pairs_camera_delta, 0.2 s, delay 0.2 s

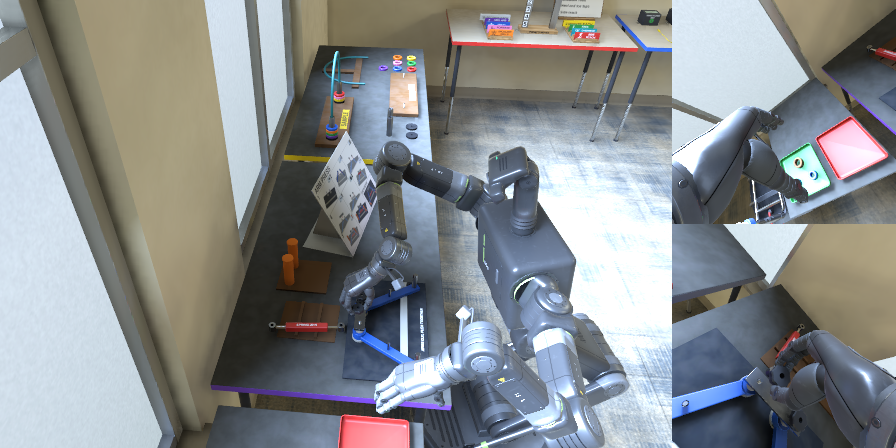R 63 245 1564, -1 77 64, -98 12 -15, 26, tips 15 23 125, 24 64 126, 6 64 125, -10 43 56, -22 41 51. L 149 348 1061, -1 77 63, 99 7 -8, 96, tips 15 12 123, 21 -106 124, 4 -106 125, -13 -107 122, -28 -104 102. Base. Camera 1313, 0 -77 -63

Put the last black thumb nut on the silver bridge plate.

R: position x=+9 y=+26 z=+6 rotation rx=-0.4 ry=-3.4 rz=-3.2 grip=-14 thumb thumb_x=+2 thumb_y=+21 thumb_z=-5 index index_x=-2 index_y=-10 index_z=-3 middle middle_x=+0 middle_y=-8 middle_z=-3 ring ring_x=-1 ring_y=+0 ring_z=+0 little little_x=+1 little_y=-1 little_z=+1 | L: position x=+0 y=+0 z=+1 rotation rx=+0.0 ry=+0.0 rz=+0.0 | base forward=+0 left=+0 turn_left=+0.0
